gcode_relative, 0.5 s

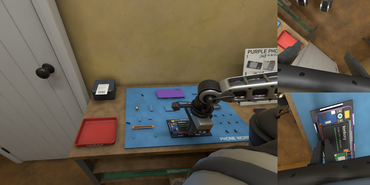R 215 -384 40, 0 0 -100, 85 -53 0, 7. L 300 150 305, 0 0 -100, 0 100 0, 110. Base. Head -35 39. Camera 110 -49 477, 63 -44 -64, -57 -82 0

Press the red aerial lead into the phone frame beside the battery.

T1 G91 G1 X-3.5 Y2.2 Z5.3 A0.0 B0.0 C0.0 S8.4
